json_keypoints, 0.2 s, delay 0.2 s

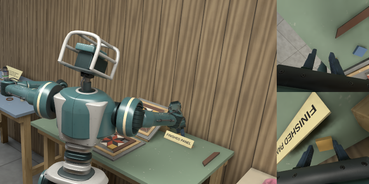R 651 -366 20, 19 -24 -95, 78 62 0, 55. L 378 340 97, 0 0 -100, 35 -94 0, 36. Base. Camera -1246 -629 923, 91 27 -32, 31 -95 8
{"right": {"points": [628.0, -337.5, 134.1, 621.4, -389.8, 19.9, 680.4, -342.8, 19.9]}, "left": {"points": [378.0, 340.7, 216.9, 387.8, 314.1, 97.0, 368.2, 366.9, 96.9]}, "base": [0.0, 0.0, 0.000]}

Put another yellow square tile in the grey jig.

{"right": {"points": [627.8, -337.5, 136.0, 627.4, -385.0, 21.8, 674.2, -347.7, 21.8]}, "base": [0.0, 0.2, 0.000]}
